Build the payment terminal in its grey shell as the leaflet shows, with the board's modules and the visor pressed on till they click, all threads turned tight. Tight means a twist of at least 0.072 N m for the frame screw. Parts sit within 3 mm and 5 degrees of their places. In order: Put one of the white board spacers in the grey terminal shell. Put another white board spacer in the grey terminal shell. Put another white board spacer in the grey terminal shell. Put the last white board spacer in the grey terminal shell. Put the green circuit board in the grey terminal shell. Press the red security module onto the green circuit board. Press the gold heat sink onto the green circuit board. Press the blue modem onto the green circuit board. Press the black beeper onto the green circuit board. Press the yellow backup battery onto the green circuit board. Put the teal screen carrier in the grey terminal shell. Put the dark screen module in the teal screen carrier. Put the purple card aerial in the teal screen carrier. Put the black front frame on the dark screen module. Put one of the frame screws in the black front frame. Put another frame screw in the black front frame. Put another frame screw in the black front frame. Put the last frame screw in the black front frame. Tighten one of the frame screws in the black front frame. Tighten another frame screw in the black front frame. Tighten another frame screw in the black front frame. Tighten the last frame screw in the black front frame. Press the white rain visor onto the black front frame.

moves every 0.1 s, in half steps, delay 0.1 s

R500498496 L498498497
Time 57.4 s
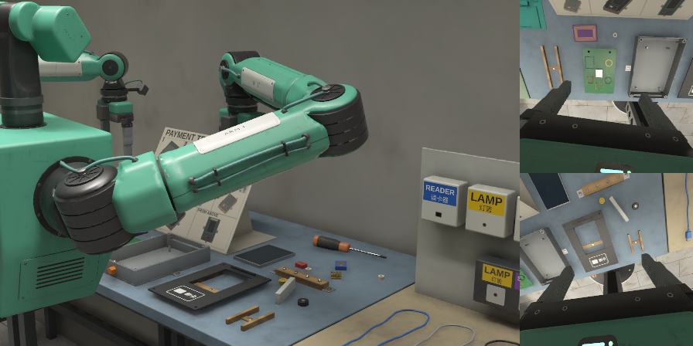C513 R492590623499600500561500421110e531546539 L409594706501600500560499420110e316542698

R500496496 L498494497
R499486498e499490503 L501486497e504484500
R499474498e499476503 L501474497e505470502
R498462497e501464502 L500462496e504458502
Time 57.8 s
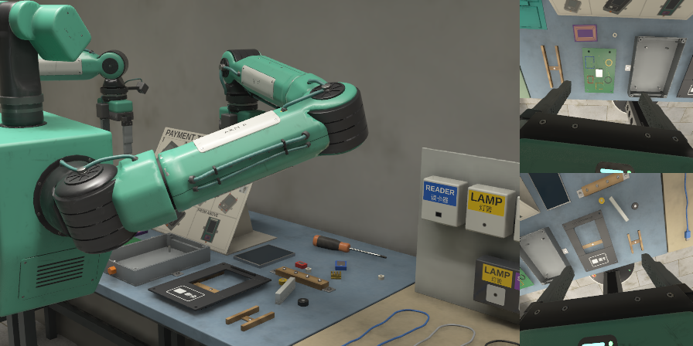C513 R492588624499600499561500421110e530546539 L409592706501600500561499420110e316541698

R500454496e501458502 L498452497e503452501
R500444496e499454503 L498444497e504448500
R501442497e499452503 L498442497e504446500
R499450498e499454503 L500448496e504448500
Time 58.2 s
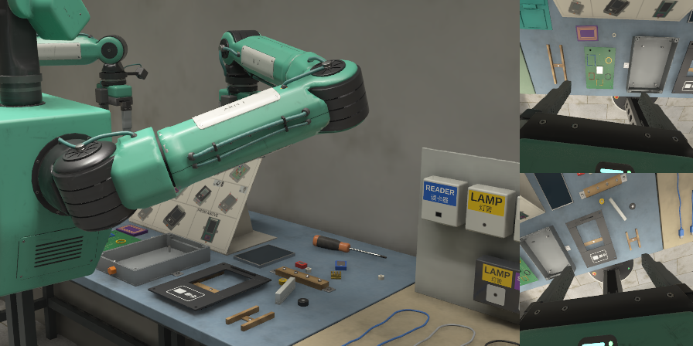C513 R492577623499600499561500421110e530537539 L409582706501600500561499420110e316532697

R499456498e499458503 L501454497e505452502
R498456497e501460502 L501456497e505454502
R500454496e501458502 L499454498e504454500
R500454496e501458502 L498454497e503454501
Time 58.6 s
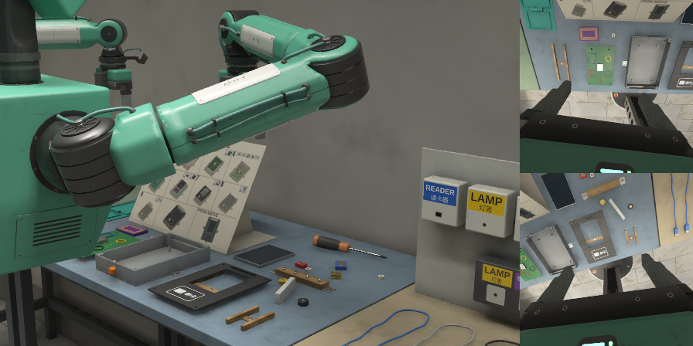C513 R492568623499600499561500421110e530527540 L409572706501600500561499420110e316523697

R500456496e501458502 L498454497e503452501
R499458498e501458502 L500456496e504452500
R501458497e499458503 L500456496e504454500
R500458496e501462502 L500458496e504456500
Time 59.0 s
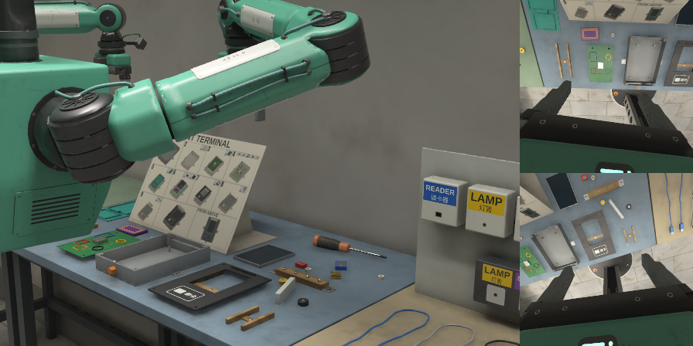C513 R492559624499600499561500421110e530518539 L409563706501600500561499420110e316513697

R500458496e501462502 L498458497e503456501
R498456497e501460502 L499454498e504454502
R498456497e499458503 L498454497e505454502
R498460497e499462503 L500458496e505456502
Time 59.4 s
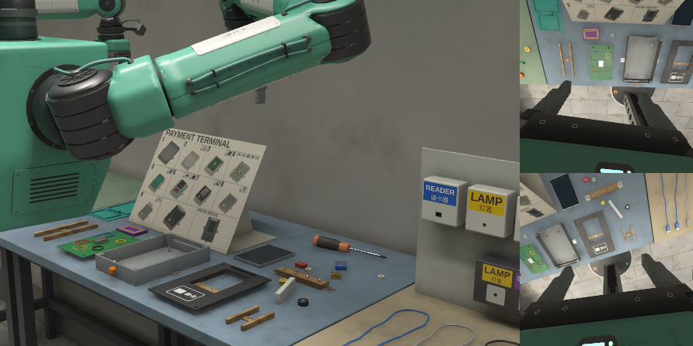C513 R492550623499600499561500421110e530509539 L409554707501600500561499420110e316504697

R501466497e501466502 L500466496e504460502
R501478497e501476502 L501478497e504470502
Le504484502
hold
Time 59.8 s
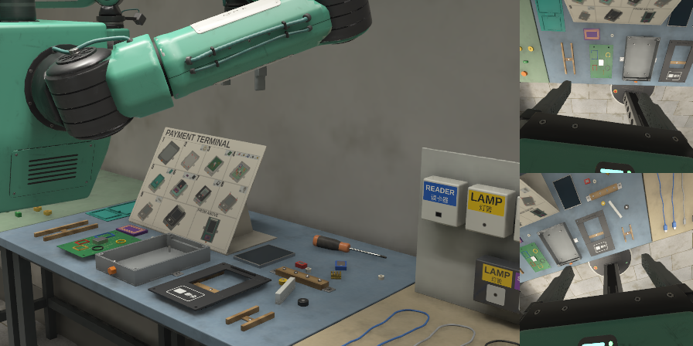C513 R492544623499600499561500421110e530501539 L409549706501600500561499420110e316497698

hold
L498496497
hold
B501502501
B504509505
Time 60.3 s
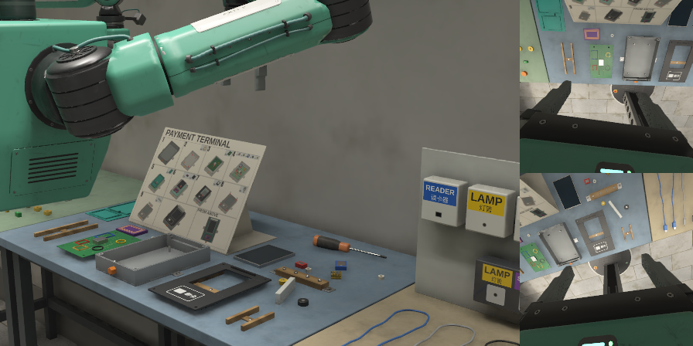C513 R492544624499600499561500421110e531501539 L409549707501600500561499420110e316497698

B510521511
B516535517
B521546522
B525554526
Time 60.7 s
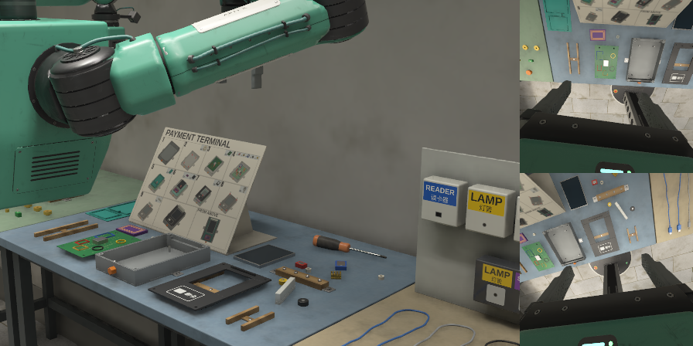C513 R489544633499600500563501422110e529501552 L404548714500600501563500422110e310497704

B526556528
B525554527
B522549525
B518539520
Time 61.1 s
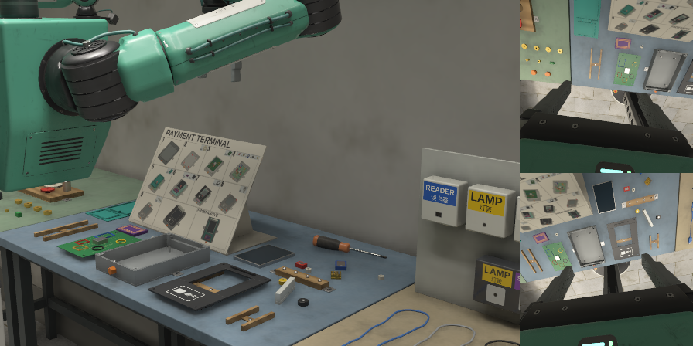C513 R475545669499600499569500428110e523501588 L384549742501600499569499427110e293497722

B513528515
B507514507
hold
hold
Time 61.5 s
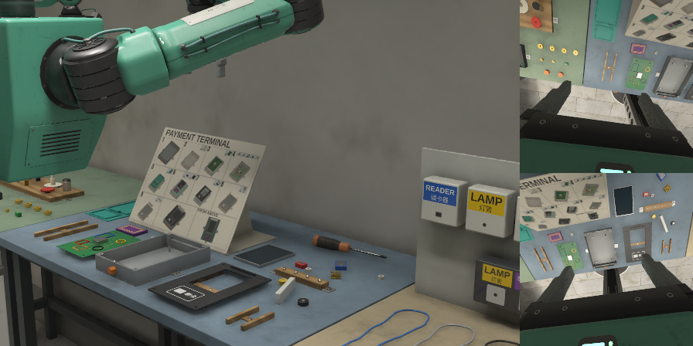C513 R467544685500600499572500431110e519501607 L373549755501600500572499430110e282496731

hold
hold
hold
hold
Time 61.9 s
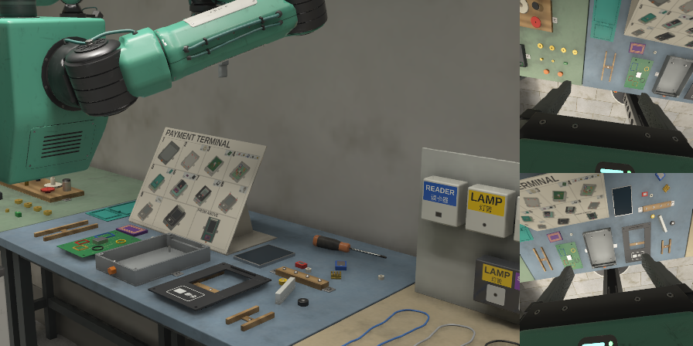C513 R468544683499600500572500431110e519501607 L374548753501600500572500430110e283497731

hold
hold
R502498493 L502496493
E488502
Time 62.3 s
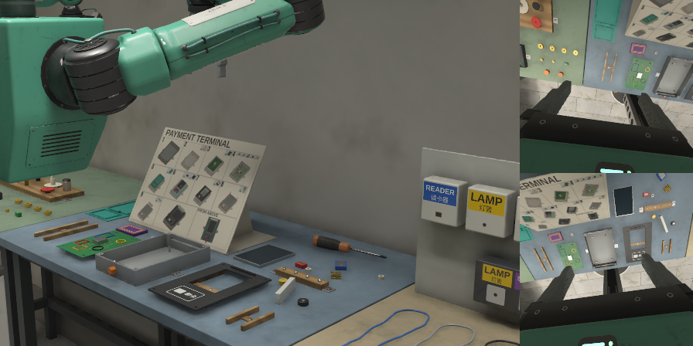C513 R468544685499600499572500431110e519501607 L373549754501600500572499430110e282497731

E463505
E434510
E417512
E423511
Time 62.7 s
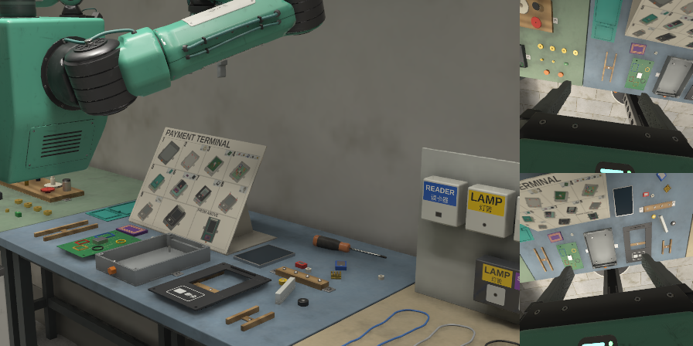C513 R468544685499600499572500431110e518501607 L373549754501600500572499430110e282497731

E448507
hold
hold
hold
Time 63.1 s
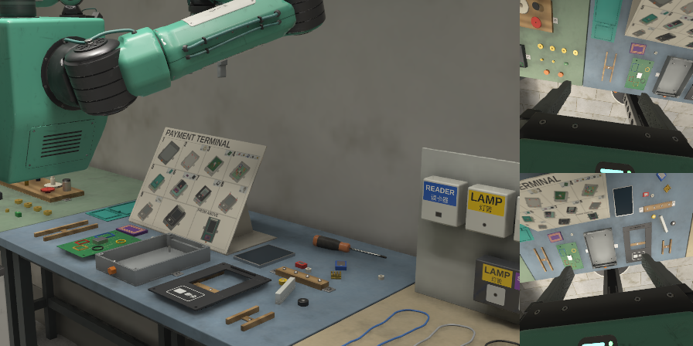C513 R468544684499600499572500431110e518501607 L374549754501600500572499430110e282497731

hold
hold
hold
R515506519
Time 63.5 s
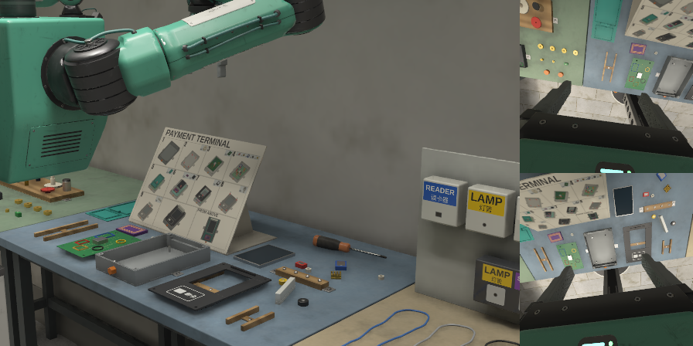C513 R468544685499600499572500431110e518501607 L373549754501600500572499430110e282497731

R533514546
R552524575
R562530592
R568534601
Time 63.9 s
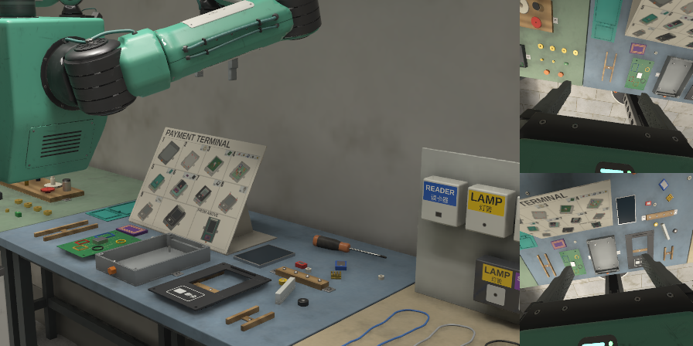C513 R475548696499600499572500431110e517504612 L373549754501600500572499430110e283497731

R568534601e468522566
R565532598e463518565
R561528591
R549522572
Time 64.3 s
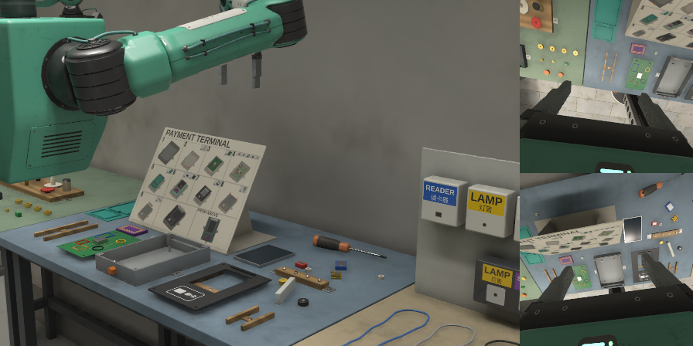C513 R489555718499600499572500431110e511508625 L373549754501600500572499430110e282497731

R533514546
R516506520
R506500503
hold
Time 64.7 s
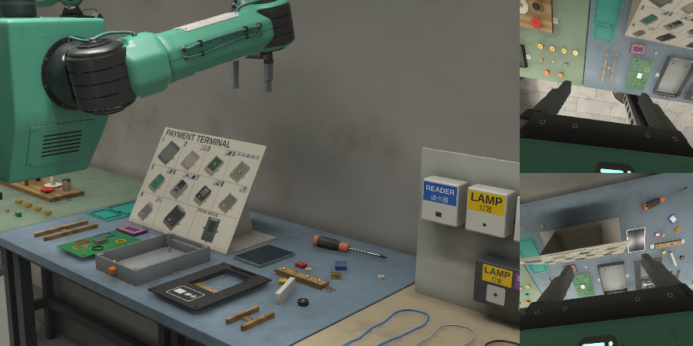C513 R495559727500600499572500431110e505511634 L373549754501600500572499430110e282497731

hold
R500498497
hold
hold
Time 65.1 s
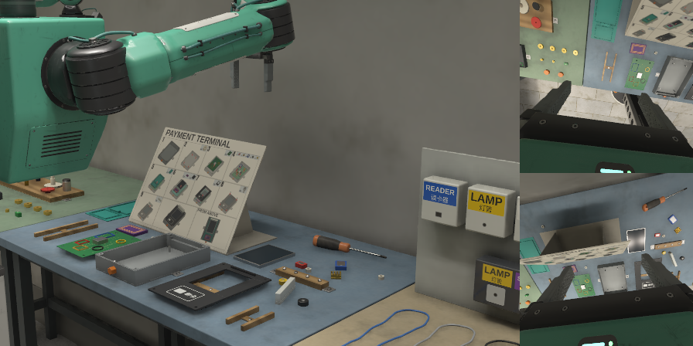C513 R495558727500600500572500431110e505511634 L373549754501600500572499430110e282497731

R499496496
hold
hold
hold
R518516481501502501460 L492522488500500500460
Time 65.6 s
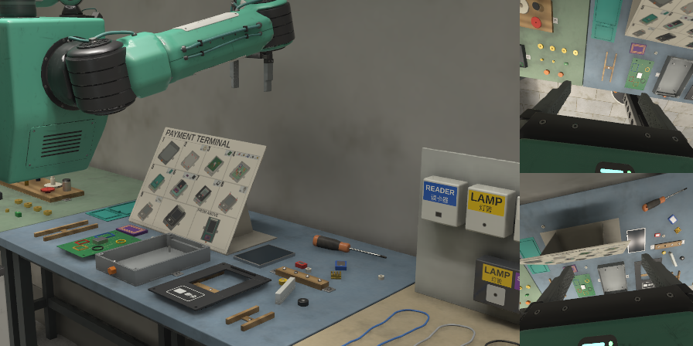C513 R495558727500600500572500431110e505511634 L373549754501600500572499430110e282497731

R541538464501504501460 L482552478500500500460
R562560447500506500460 L474582467500500500460
R574572439501506499460 L470598459500500500460
R580578433500506500470 L465608457500500500461
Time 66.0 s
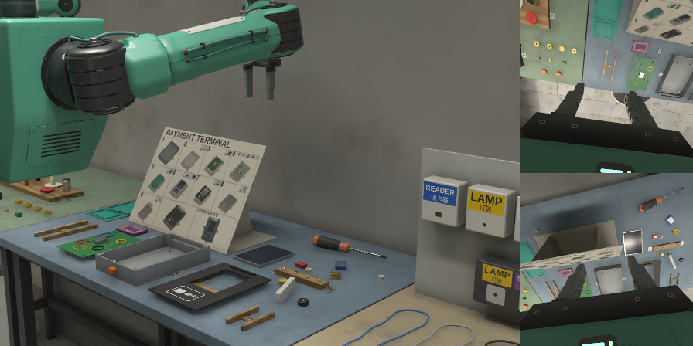C513 R502565721500600500570500429060e511515628 L370559751501600500572499430069e278505732

R580576433500506500500 L465610457
R578576434500508500500 L466610458e475680482
R578578432500508500500 L469612458e481670465
R579580429500506500500 L477614455e484616460
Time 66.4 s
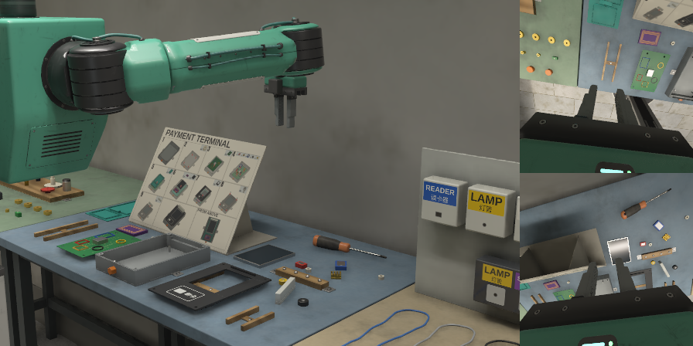C513 R519582708500600500567500426030e520524614 L364582743501600500572499430030e271539730

R579578426500506500500 L493612452e490560471
R573576429500506500500 L514604454e504520499
R570578428500508500500 L528604457e522538509
R567576428501508499500 L548594463e549594506
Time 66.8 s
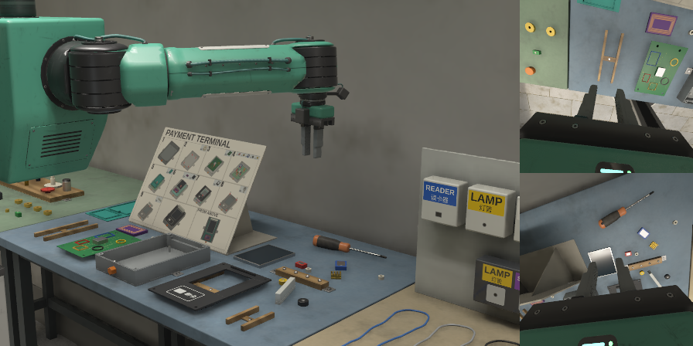C513 R535599693499600500563500423030e526532601 L362606734500600500572499431030e269557724

R564574425500506500500 L568584464
R562576420500506500500 L589572466
R560576418500508500500 L601560468
R561578416500508500500 L610550471e621602506
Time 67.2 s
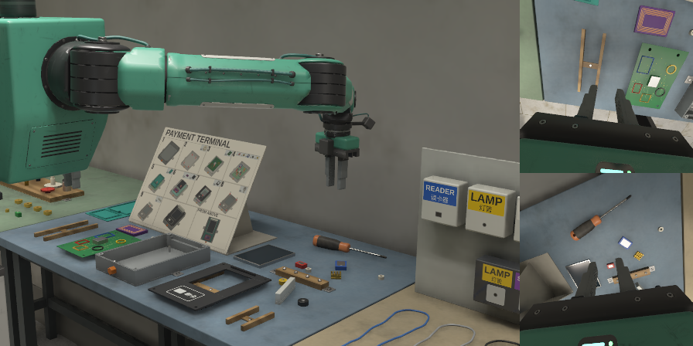C513 R549615678500600500559500420030e529539589 L375625727500600500572499431030e283581724

R561580416500506500500 L614544472e624574515
R561578415501506499500 L612540476e621562509
R558578415501508499500 L612540476501500499500e621544512
R553578422500506500500 L611538478e617530511
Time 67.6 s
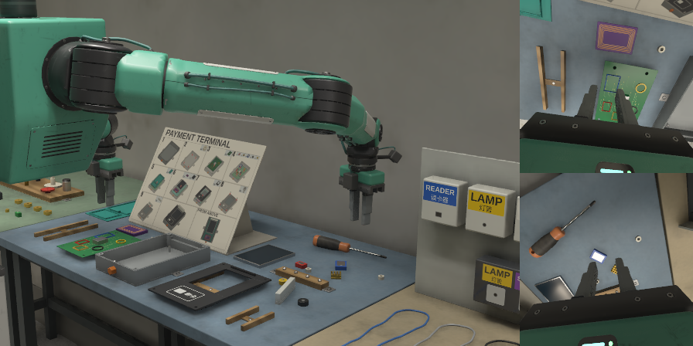C513 R562633661499600500555500417030e529546578 L399635722500600499572500431030e308599725

R547580431500506500500 L612538479
R530570456 L598542482500500500500
R511556479 L580546483
R499532496 L546546490
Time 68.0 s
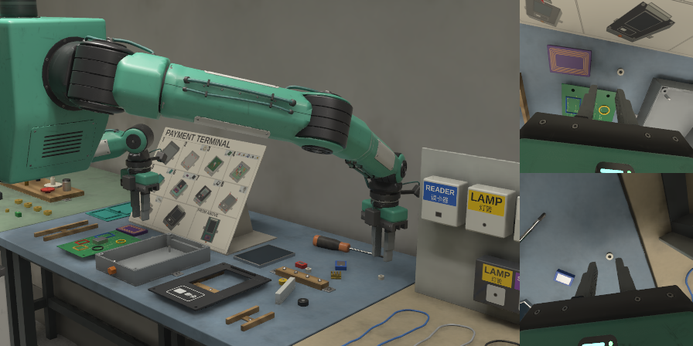C513 R572649647499600500552501414030e528554574 L423644717499600500572501431030e332606725

L517544498
R496496501 L499530501
L496512498
hold
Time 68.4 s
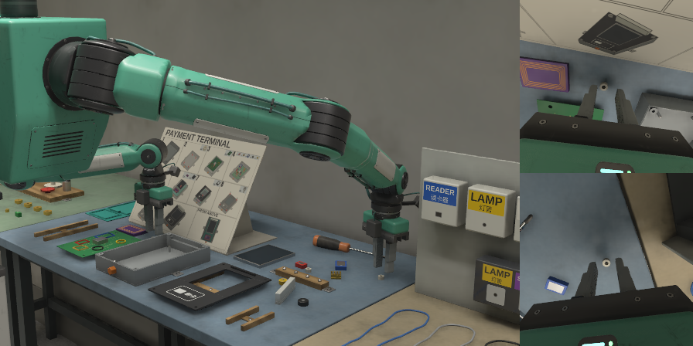C513 R572654646500600501552501414030e528556575 L429653716499600500572501431030e337609722

hold
hold
hold
R496496501
R494494503 L494498500
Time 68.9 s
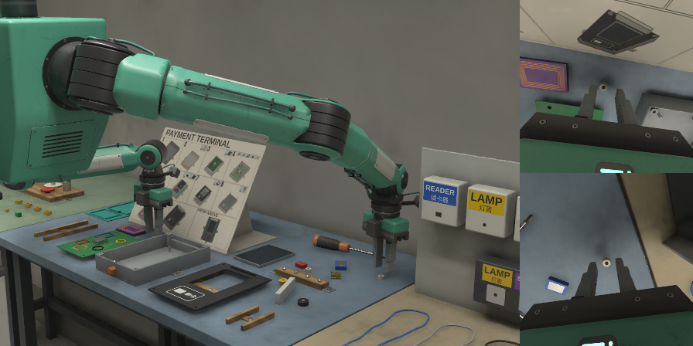C513 R572654646500600501552501414030e528556575 L429653716500600500572500431030e337609722

hold
L496498501
L497498500
hold
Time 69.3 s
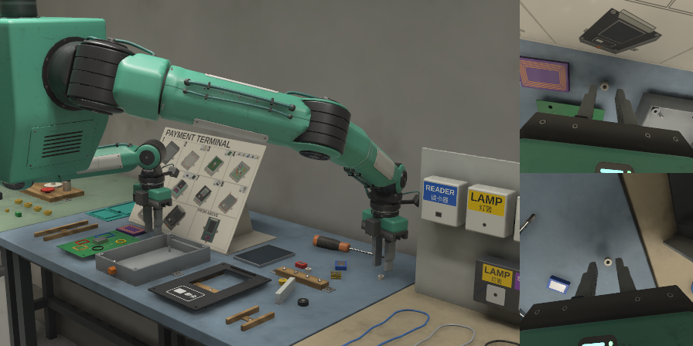C513 R572653647500600501552501414030e528556575 L429653716500600500572500431030e336609722

hold
R494500497 L497502503
R493500496 L494504505
R492500494 L496506504
R492500494 L497508500
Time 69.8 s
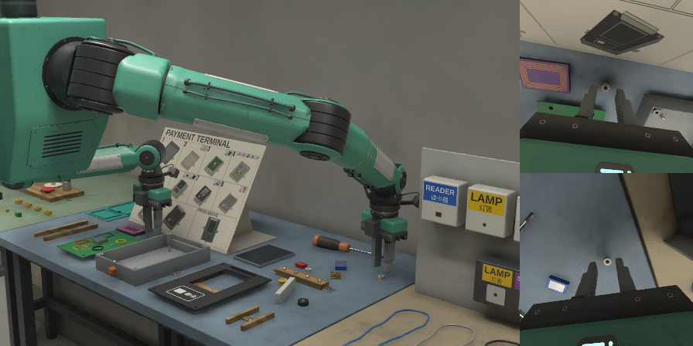C513 R572654646500600500552501414030e528556575 L428653717500600500572500431030e336609722

R496504496 L499510499
R499508499 L497510500
R497510500 L497510500
R497508500 L497510500
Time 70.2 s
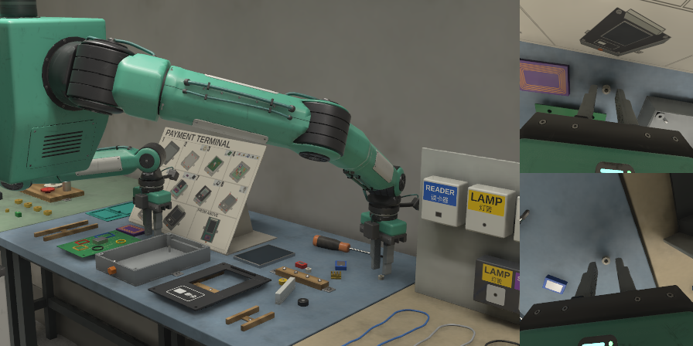C513 R571655645500600501552501414030e527557574 L428656717500600500572500431030e336609722

R497508500 L499508499
R497508500 L499508499
R496508498 L499508501
R497508500 L499508501
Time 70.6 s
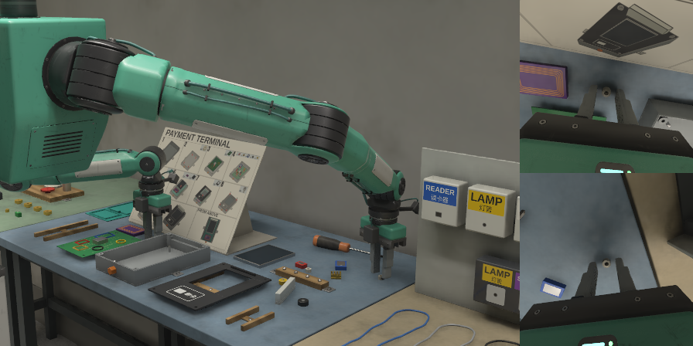C513 R571657646500600501552501414030e527558575 L428658717500600500572500431030e336609721

R497496500 L497498500
hold
R500492500
hold
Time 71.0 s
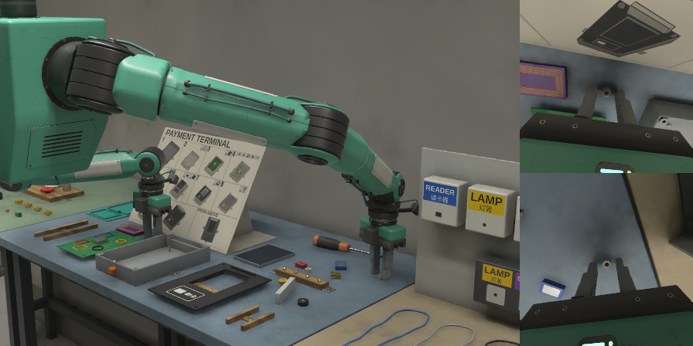C513 R571658646500600501552501414030e527558575 L428658717500600500572500431030e335609721

hold
hold
L499498499500500500470
hold
hold
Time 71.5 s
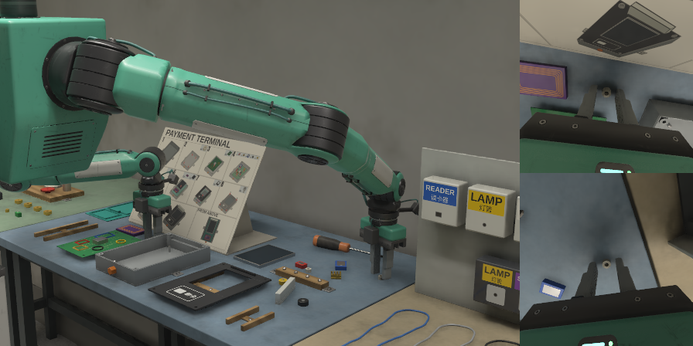C513 R571658646500600501552501414030e527558575 L428658717500600500572500431029e335610721

hold
L497494500
L497474500
L502452496
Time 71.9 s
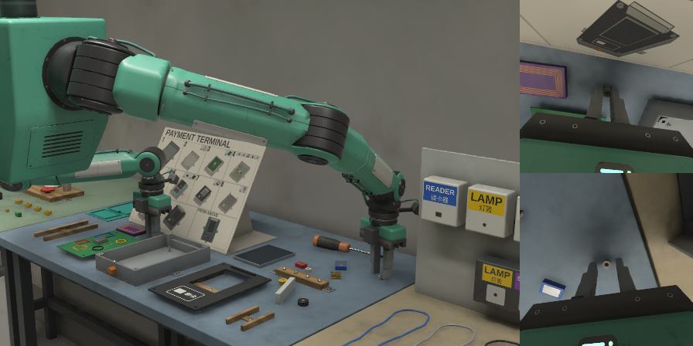C513 R571658646500600501552501414030e527558575 L428658717499600500572500431012e336609721

L509434480
L520430460
L533448433e556496504
L544472415e570482516
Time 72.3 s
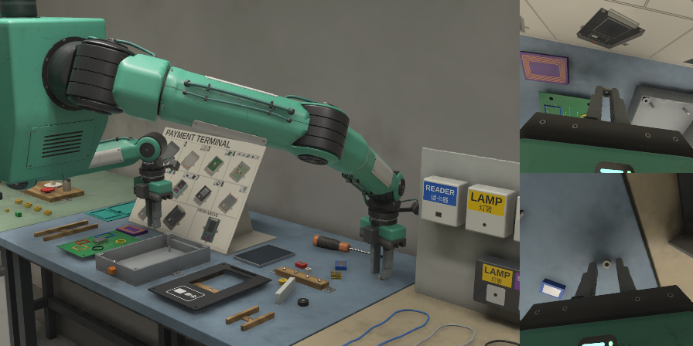C513 R571658646500600501552501414030e527558575 L431646713500600500572500431012e340609722

L547488407e575486509
L544500415e569492498
L530520436e548494496
L517536462e524500494
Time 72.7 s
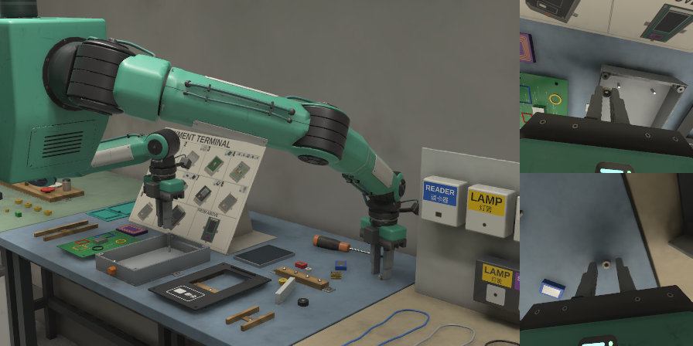C513 R571658646500600501552501414030e527558575 L440643695499600500572501431012e354607723

L503544483
L500536494
L497520500
L497506500
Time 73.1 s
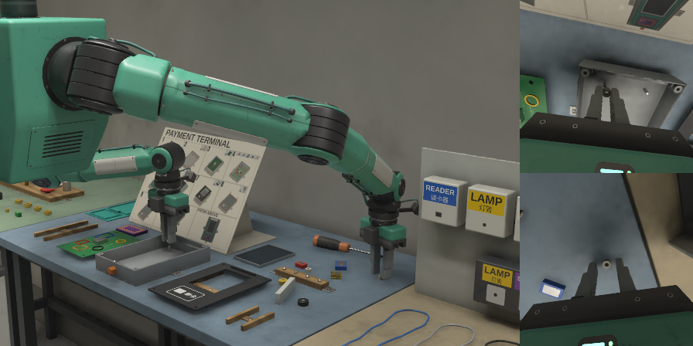C513 R571658646500600501552501414030e527558575 L443651690499600500572501431012e357607722

hold
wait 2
R497500500 L497502503
R497502500 L497504506
R496504498 L496506504
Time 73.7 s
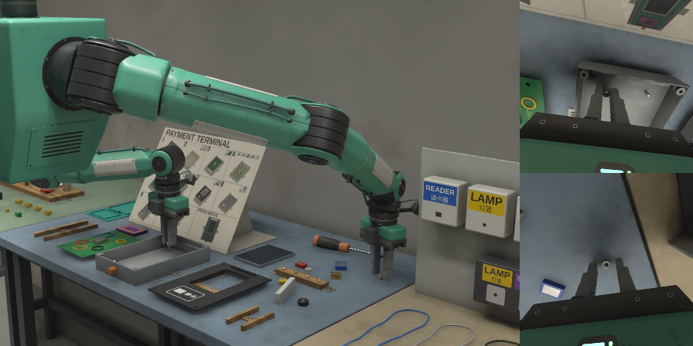C513 R571658645500600501552501414030e527558575 L443652690499600500572500431012e356608722

R497504500 L496508501
R497506500 L497510500
R497504500 L497508500
R497504500 L497510500
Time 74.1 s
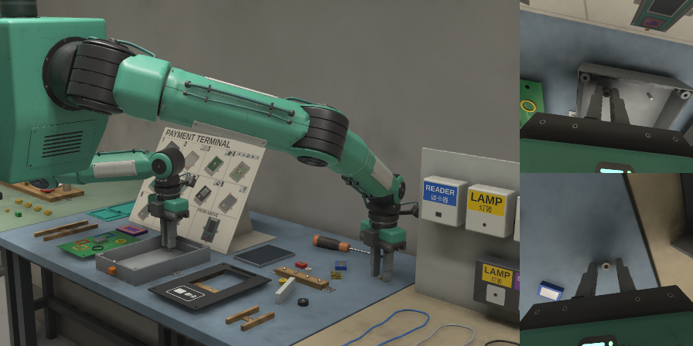C513 R571660645500600501552501414030e527559576 L443654691499600500572501431012e356608721

R497498500 L497496500
hold
hold
hold
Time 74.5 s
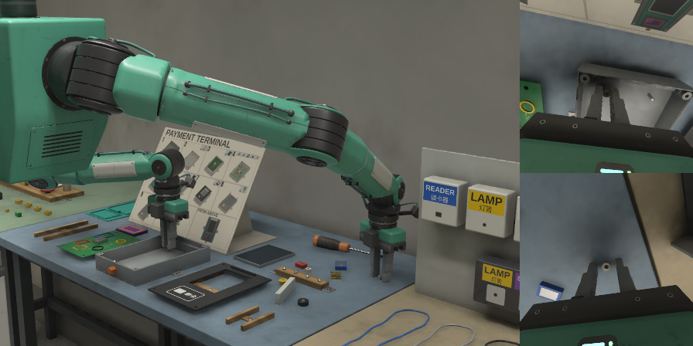C513 R571660645500600500552500414030e527559576 L443654691499600500572500431012e355608721

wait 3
L500502500
L500504500
L499506499
L499508499
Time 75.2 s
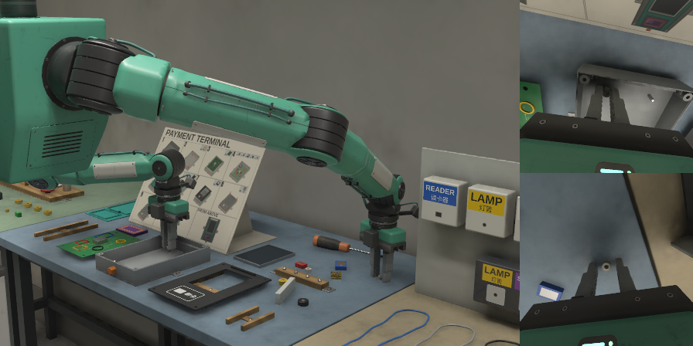C513 R571660645500600500552501414030e527559576 L443654691499600500572501431012e356608721

L497508500
L497508500
L497510500
hold
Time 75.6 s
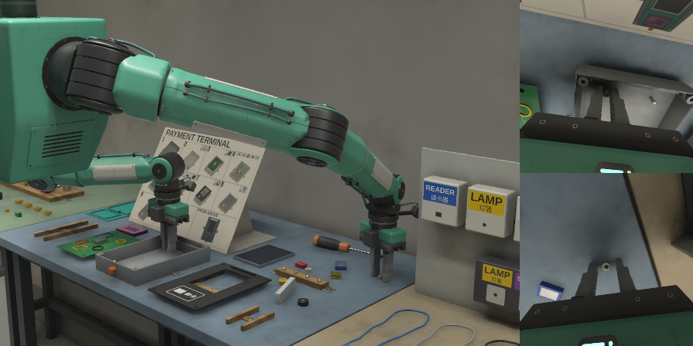C513 R571660645500600500552501414030e527559576 L443656691499600500572500431012e355609721

L499502499
hold
hold
R497498500500500500470 L499500499501500499510
L497500500501500499507
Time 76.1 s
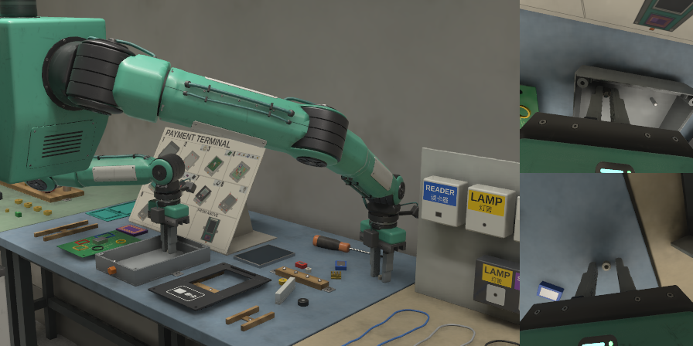C513 R571660645500600500552501414030e527559576 L443657691499600500572501431012e355609721

hold
hold
R496484501 L497486500
R494458500 L497458500
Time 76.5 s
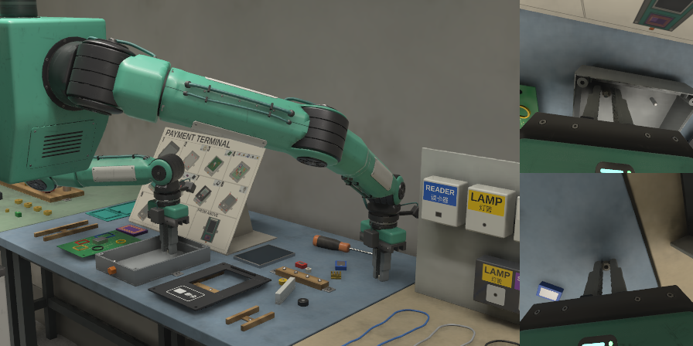C513 R571659645500600500552500414013e527559576 L443657691500600501572501431019e355609721

R483434502 L493434507499496499500
R459426509499498499500 L477424519497488497500
R429436518499496499500 L455436540493474496503
R399462527500492500500 L432464564489458491500
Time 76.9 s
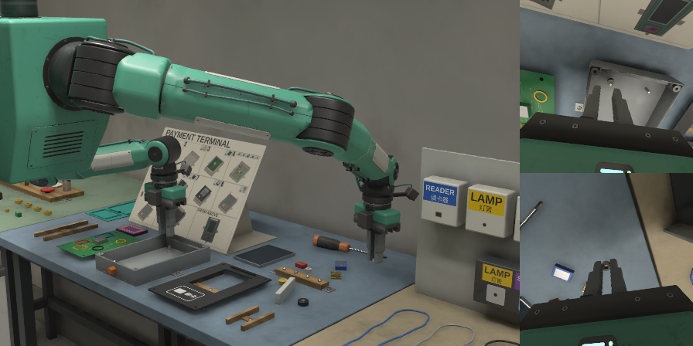C513 R566647647500600500552500415013e528553571 L440644693501600499576498435019e354607723

R383486533500492500500 L414490581485448490500e375484522
R377494536500492500500 L408498586483446491500
R377494536499492501500 L410498588482444492500
R379496532499492501500 L410498585480444494500
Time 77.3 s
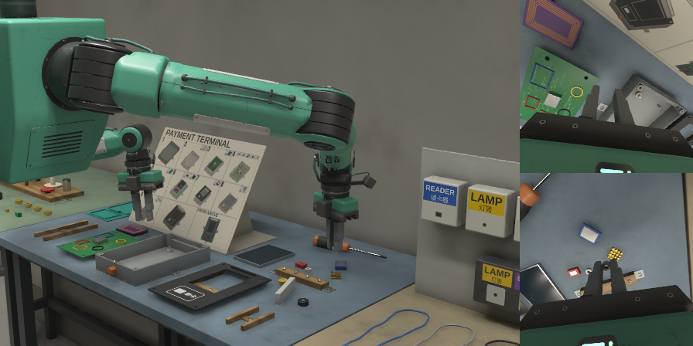C513 R541644654501600500557500418013e529550569 L422641710510599490594487468022e330603727

R379498532500492500500e499502534 L410498585480446497500
R379498532500492500500e499502540 L408498586480446497500
R380496533501492501500 L411498587477446497500
R377498533501492501500 L413498588476446498500
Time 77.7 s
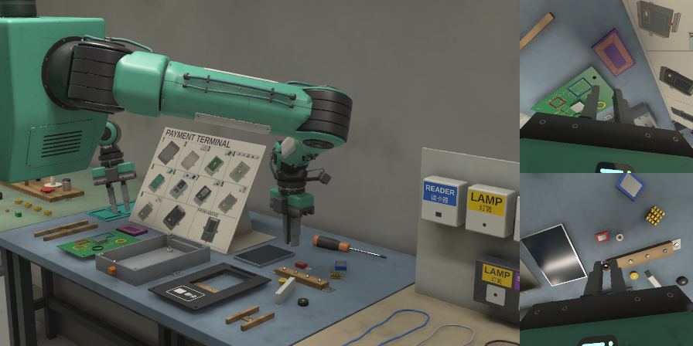C513 R516643661501600500562500421013e529551575 L404641728519596481598482510022e304595727

R377496533500492500500 L424498594475446499500
R379496532500492500500 L442500604473446501500
R380496533500492500500 L468502615475448499500
R380498533500492500500 L502504619477454499500
